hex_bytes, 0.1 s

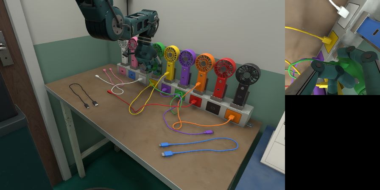R 46 339 796, 28 92 28, 62 -39 68, 29, tips 0 30 106, 17 10 151, -17 10 150. Base. Camera 439, 1 50 86, 100 -1 0

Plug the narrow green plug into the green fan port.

7FF81A7A87C7800801FFF8006E68B482B8177EA7C98237EA800800800
